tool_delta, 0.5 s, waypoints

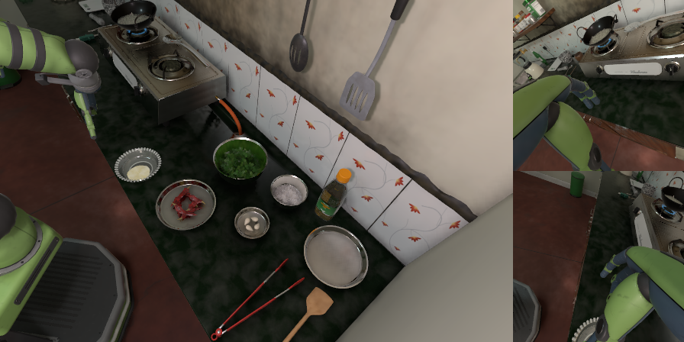R -454 578 612, -9 97 -21, -42 15 90, 85, tips 15 -28 141, 15 110 144, 6 34 81. L -693 483 763, 0 100 0, -12 0 -99, 118, tips 15 27 141, 23 -110 144, 6 -110 144. Camera 780, 5 78 62, 100 -7 0

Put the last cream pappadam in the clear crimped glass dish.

R534536484495496499500t500500500i500500500m500500500 L500500500500500500500
